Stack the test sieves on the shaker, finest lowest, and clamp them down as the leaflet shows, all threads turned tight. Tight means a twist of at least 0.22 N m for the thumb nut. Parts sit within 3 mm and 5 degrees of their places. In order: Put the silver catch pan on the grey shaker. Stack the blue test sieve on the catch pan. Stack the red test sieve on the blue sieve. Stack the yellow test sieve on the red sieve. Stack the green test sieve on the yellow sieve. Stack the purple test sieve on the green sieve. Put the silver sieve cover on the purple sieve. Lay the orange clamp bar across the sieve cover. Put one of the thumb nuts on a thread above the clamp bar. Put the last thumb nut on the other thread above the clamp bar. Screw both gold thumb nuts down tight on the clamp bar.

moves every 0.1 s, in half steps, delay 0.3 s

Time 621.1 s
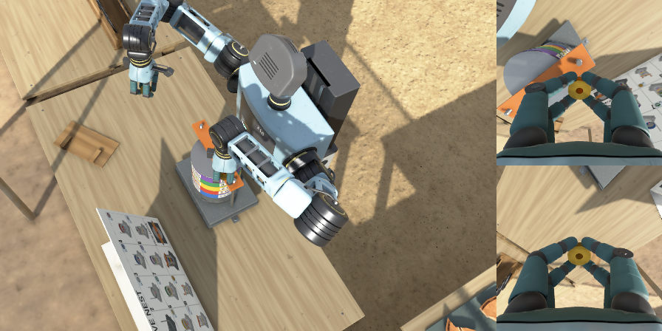C562 R451789458498600500488500401005t519490629i519511630m481511630r481489630e455766528 L505796397500600500489500401005t519511629i519489629m481489629r481511630e558737342

R631524416500432496500e463490380 Li505518491m505515493r505482491
R594536441500452496500 Li505517491m505515493r505482491
R558540467 Li505517491m505515493r505482491
R529530486 Li505518491m505515493r505482491
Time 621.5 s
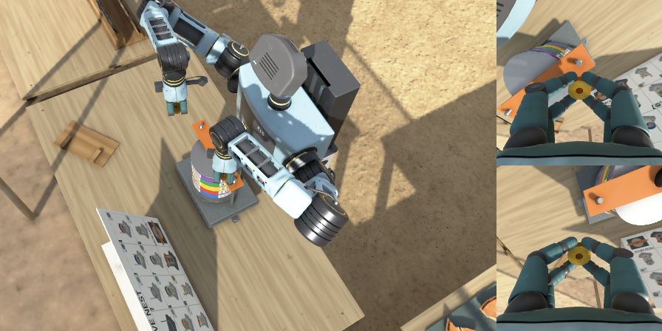C562 R474790443499600500530501404005t519490629i519511630m481511630r481489630e449760510 L506796397500600500489500401005t519511629i519489629m481489629r481511630e558737342

R514518496 Li505518491m505515493r505482491
Ri501481490m501482491r501519491 Li505517491m505515493r505482491
R503502499498500499500 Li505517491m505515493r505482491
Li505517491m505515493r505482491
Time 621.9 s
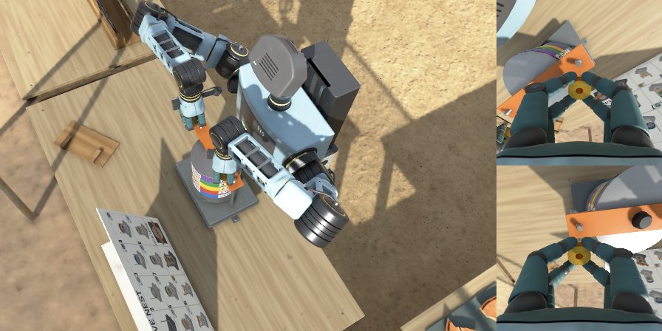C562 R481795439500600500540500409005t519490629i519511630m481511630r481489630e447761504 L506796397500600500489500401005t519511629i519489629m481489629r481511630e558737342

Ri501481490m501482491r501519491 Li505518491m505515493r505482491
Ri501482491m501482492r501519491 Li505518491m505515493r505482491
Ri501482491m501482492r501519491 Li505517491m505515493r505482491
R503500502i501482491m501482492r501519491 Li505517491m505515493r505482491
Ri501481491m501482491r501519491 Li505517491m506515493r505482491
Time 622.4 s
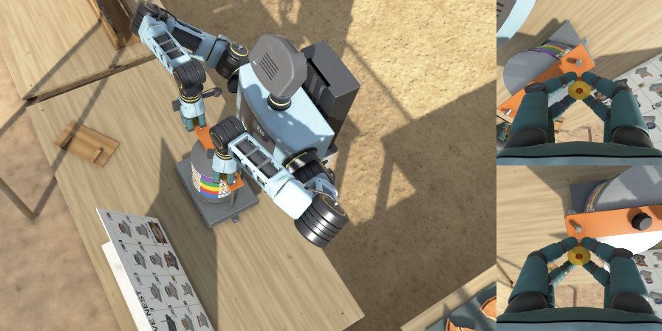C562 R481795439500600500540499409004t519490629i519511630m481511630r481489630e447762504 L506796397500600500489500401005t519511629i519489629m481489629r481511630e558737342

Ri501481491m501482491r501519491 Li505518491m506515493r505482491
R501500503i501482491m501482491r501519491 Li505517491m506515493r505482491
Ri501482491m501482491r501519491 Li505517491m506515493r505482491
Ri501482491m501482491r501519491 Li505517491m506515493r505482491
Ri501482491m501482491r501519491 Li505517491m506515492r505482491
